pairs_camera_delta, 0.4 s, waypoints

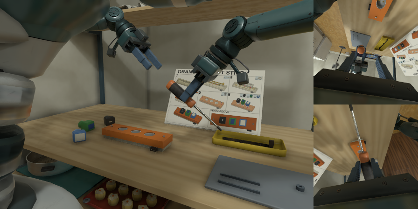R 88 -25 551, -55 72 42, -45 17 -88, 30. L -12 -126 604, 62 77 -16, 45 -18 88, 62. Base. Camera 281, 1 -98 -20

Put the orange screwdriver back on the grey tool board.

R: position x=+89 y=+80 z=-90 rotation rx=-10.9 ry=+4.9 rz=-19.1 grip=-30 | L: position x=+0 y=+0 z=+0 | base forward=+0 left=+0 turn_left=+0.0
